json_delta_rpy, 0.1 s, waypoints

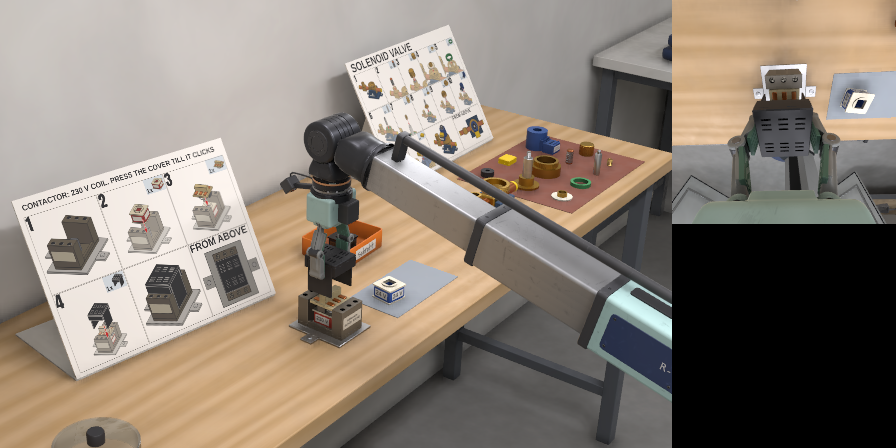R 572 -624 124, 0 0 -100, -73 -68 0, 57. Base. Camera 846 1037 1003, -15 -89 -43, -99 16 2

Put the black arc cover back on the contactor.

{"arm": {"position": {"x": -0.6, "y": 0.5, "z": -28.4}, "rotation": {"roll": 0.0, "pitch": -0.1, "yaw": 0.0}, "grip": 0.48}, "base": {"forward": 0.3, "left": 0.2, "turn_left": 0.0}}
